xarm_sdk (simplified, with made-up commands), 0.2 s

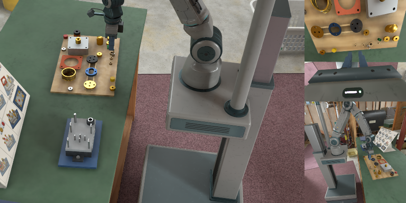R 431 -158 109, 0 1 -100, 9 -100 -1, 20. Base. Camera 194 1416 1286, 2 -73 -68, -99 -10 8
arm.set_servo_cartesian([430.5, -157.6, 108.7, -179.5, -0.3, 5.0])
arm.set_gripper_position(154)
base.move(0.0, 0.0, 0.0)

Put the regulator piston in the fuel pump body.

arm.set_servo_cartesian([430.5, -198.1, 95.4, -179.7, -0.4, 5.0])
arm.set_gripper_position(158)
